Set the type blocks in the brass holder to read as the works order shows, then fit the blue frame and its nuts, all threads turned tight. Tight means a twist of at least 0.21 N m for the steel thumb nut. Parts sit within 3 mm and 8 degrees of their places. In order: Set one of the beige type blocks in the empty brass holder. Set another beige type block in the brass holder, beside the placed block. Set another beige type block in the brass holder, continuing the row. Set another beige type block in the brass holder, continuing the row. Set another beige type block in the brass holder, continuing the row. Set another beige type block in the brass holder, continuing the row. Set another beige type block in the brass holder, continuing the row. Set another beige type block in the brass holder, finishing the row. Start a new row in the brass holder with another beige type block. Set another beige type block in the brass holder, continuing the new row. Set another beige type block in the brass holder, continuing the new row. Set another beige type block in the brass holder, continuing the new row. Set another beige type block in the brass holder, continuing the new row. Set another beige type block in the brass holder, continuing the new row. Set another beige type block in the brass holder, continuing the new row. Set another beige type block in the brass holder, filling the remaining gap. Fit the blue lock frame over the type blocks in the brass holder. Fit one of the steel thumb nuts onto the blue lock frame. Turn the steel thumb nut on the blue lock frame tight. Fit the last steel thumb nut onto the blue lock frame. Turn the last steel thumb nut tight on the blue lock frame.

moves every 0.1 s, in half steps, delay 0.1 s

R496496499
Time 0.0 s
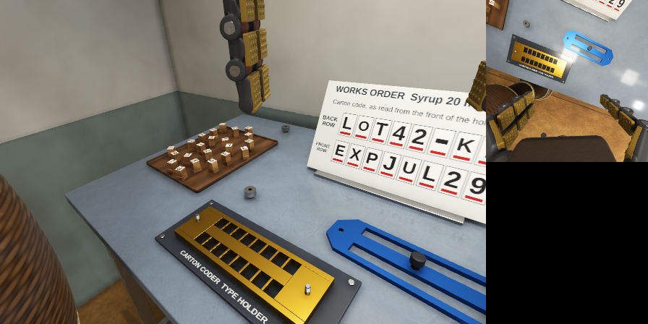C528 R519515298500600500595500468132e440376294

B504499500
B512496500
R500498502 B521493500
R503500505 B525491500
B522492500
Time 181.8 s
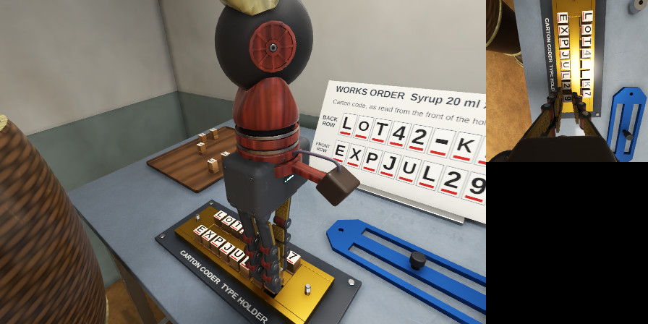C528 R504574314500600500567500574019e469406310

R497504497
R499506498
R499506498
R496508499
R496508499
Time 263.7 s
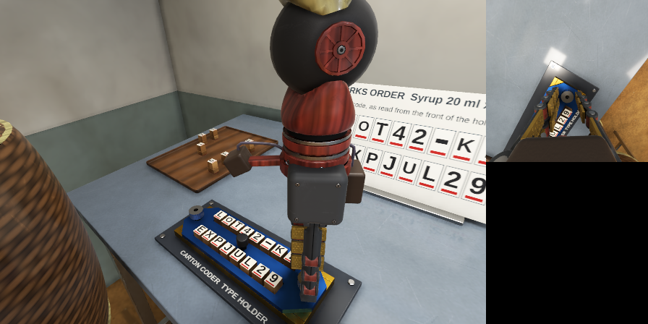C528 R516575311500600500494500400036e483406308

R499496498500388498500
R498496500500388500500
R498496500500390500500
R496496499500390500500
R497496497500388500500
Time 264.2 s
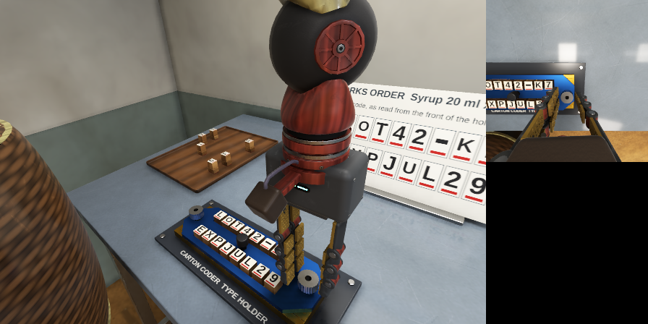C528 R516575311500600500583500445036e483406308

R496498499500388500500
R498496500500390500500
R498496500500390500500
R498496500502388500500
R496496499502388500500
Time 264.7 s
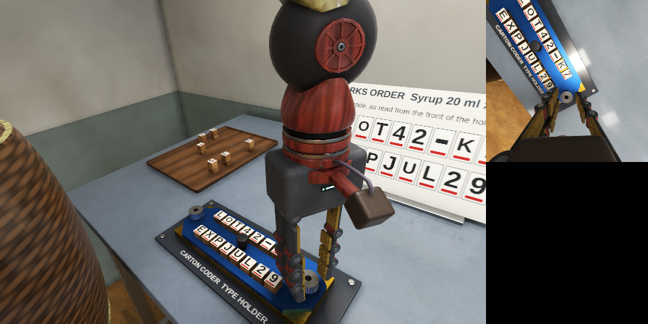C528 R516574311500600500590500544036e482406308

R497496497500390500500
R497496497500394500464
R498496500500418500500
R498496500500448500500
R498496500500474500500
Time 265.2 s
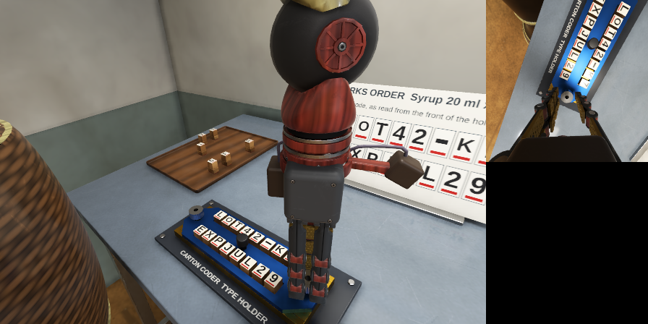C528 R516574311500600500526500597036e482406308

hold
hold
hold
hold
R498496500500524498500
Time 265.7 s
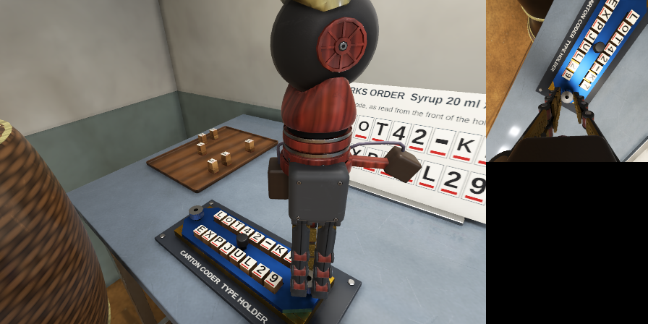C528 R516574311500600499514501599026e482406308

R498496500500550498500
R498496500500578500500
R498496500500600500500
R498496500500610498500
R498496500500612500500
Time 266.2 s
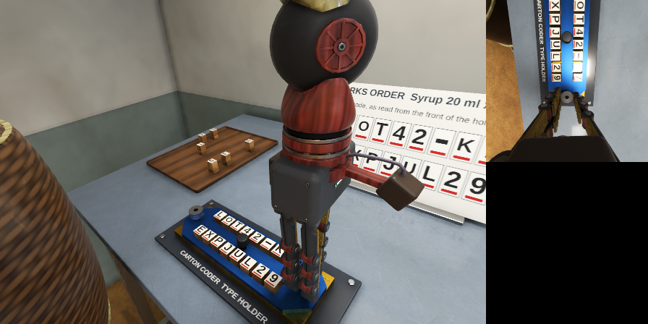C528 R516574311500600500572500570026e482406308

R498496500500610500500
R498496500500610500500
R498496500500612500500
R498496500500612500500
R498496500500612500500
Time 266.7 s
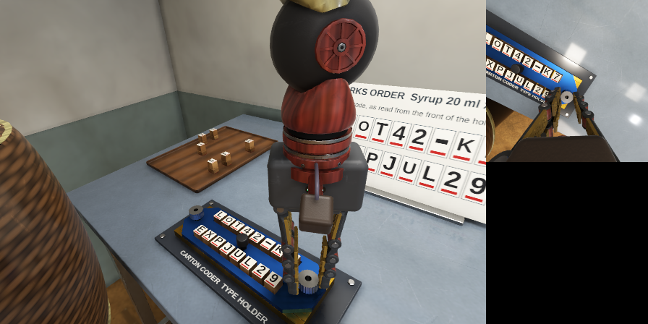C528 R516574311500600500596500473026e482406308

R496496499500612500500
R496496499500612500500
R496496499498612500500
R496496499498610500500
R498496500500610500500
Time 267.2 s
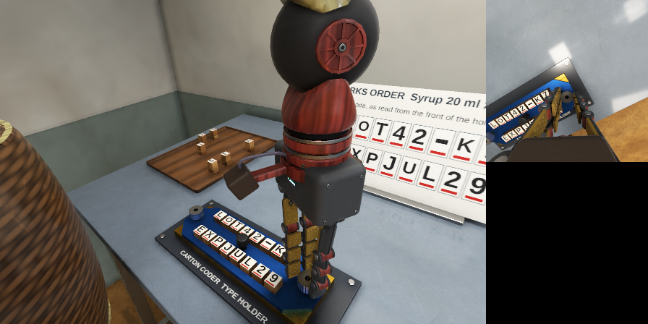C528 R516574311500600500524500403026e482406308

R498498500500612500500
R498498500500612500500
R498498500500612498500
R498498500498612500500
R498498500500612500500
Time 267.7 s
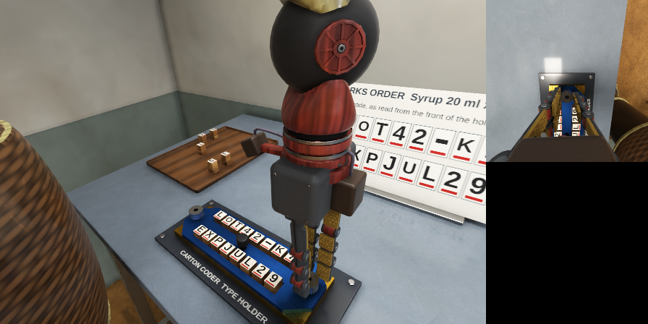C528 R516575311500600500428500430026e481406308

R498498500500612500500
R498498500500610500500
R498498500499610498500
R498496500498612500500
R498496500500612500500
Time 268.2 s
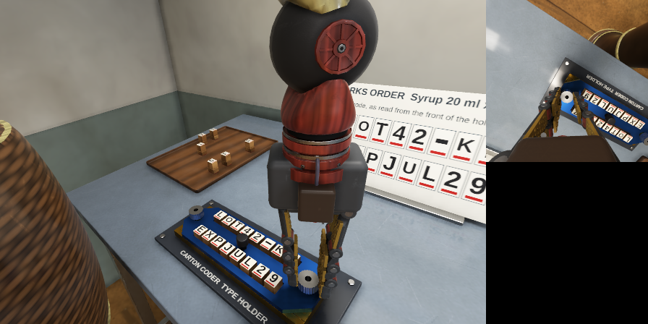C528 R516575311500600500404500527026e481406308

R498496500500612498500
R498496500500606498510
R498496500500582500500
R498496500500554500500
R498496500500526500500
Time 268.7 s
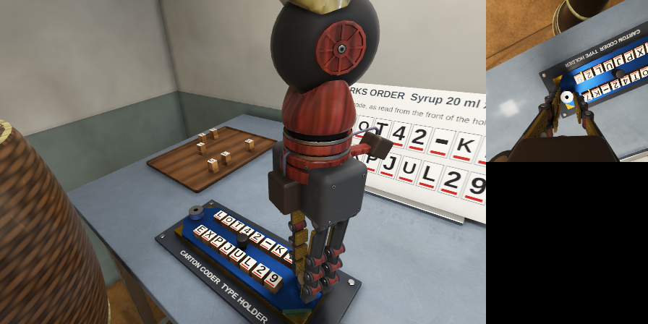C528 R516575311500600500461500592026e481407308

hold
hold
hold
hold
hold
R498498500500478498500
